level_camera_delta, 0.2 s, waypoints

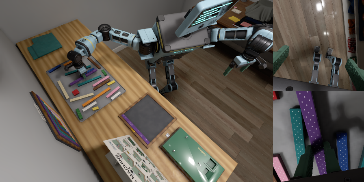R -400 903 704, 0 100 -1, -67 1 74, 21. L 615 652 562, 0 100 0, -96 0 -28, 110. Base. Camera 948, 2 85 53, 100 -3 0

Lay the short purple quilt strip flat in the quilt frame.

R527482482500500500491 L500500500 B500500500
